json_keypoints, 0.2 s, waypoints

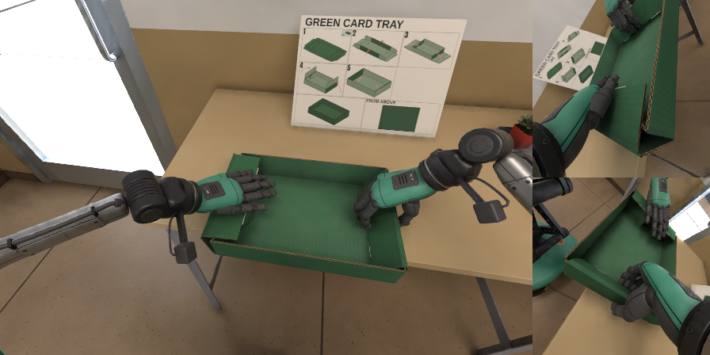R 455 -164 829, 0 -12 -99, 0 99 -12, 41, tips 15 23 124, 21 78 125, 4 80 125, -12 78 121, -28 77 109. L 440 154 813, 27 1 -96, -60 78 -15, 28, tips 50 -106 74, 27 -144 97, 4 -153 102, -18 -145 98, -40 -122 86. Base. Head 10 40. Camera 140 15 1282, 66 14 -74, 18 -98 -2
{"right": {"points": [455.9, -149.1, 947.8, 455.3, -193.9, 832.5, 455.6, -133.7, 825.0], "thumb": [15.1, 23.0, 123.5], "index": [20.8, 77.6, 124.9], "middle": [4.2, 79.6, 124.8], "ring": [-12.3, 77.6, 121.4], "little": [-27.8, 77.4, 109.4]}, "left": {"points": [407.6, 152.4, 928.5, 425.3, 172.7, 809.1, 453.9, 135.4, 816.5], "thumb": [49.8, -105.9, 74.5], "index": [26.8, -143.6, 96.8], "middle": [4.2, -153.4, 102.0], "ring": [-17.7, -144.9, 97.5], "little": [-40.2, -122.4, 85.9]}, "base": [0.0, 0.0, 0.000], "head": [0.179, 0.700]}

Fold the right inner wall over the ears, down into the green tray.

{"right": {"points": [457.7, -132.8, 939.9, 456.5, -193.9, 833.0, 456.7, -140.8, 817.0], "thumb": [15.1, 26.0, 123.5], "index": [20.8, 73.6, 124.9], "middle": [4.1, 76.6, 124.8], "ring": [-12.3, 77.5, 121.4], "little": [-27.8, 74.4, 109.4]}, "left": {"points": [408.1, 154.2, 918.6, 423.4, 177.7, 799.2, 453.4, 138.0, 805.8], "thumb": [52.8, -102.9, 76.4], "index": [26.4, -143.1, 96.7], "middle": [3.9, -153.0, 102.2], "ring": [-17.8, -144.7, 97.7], "little": [-39.3, -121.2, 87.1]}, "base": [-0.1, 0.0, 0.000], "head": [0.178, 0.698]}
